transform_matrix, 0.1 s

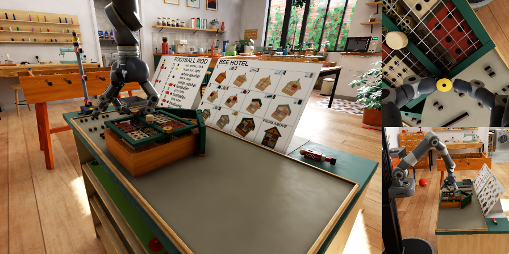R 514 240 109, 1 0 -100, -65 76 0, 26, tips 0 -27 157, 30 117 164, 0 23 159, -30 118 162. Camera 186 -328 309, 67 65 -36, 69 -72 0
matrix: -0.764 -0.645 0.005 0.514 -0.645 0.764 0.002 0.240 -0.005 -0.002 -1.000 0.109; gripper: 0.026; thumb: 0.000 -0.027 0.157; index: 0.030 0.117 0.164; middle: 0.000 0.023 0.159; ring: -0.030 0.118 0.162

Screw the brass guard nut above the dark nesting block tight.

matrix: -0.613 -0.790 0.005 0.514 -0.790 0.613 0.003 0.238 -0.005 -0.002 -1.000 0.109; gripper: 0.017; thumb: 0.000 -0.021 0.158; index: 0.030 0.125 0.157; middle: 0.000 0.018 0.160; ring: -0.030 0.124 0.157
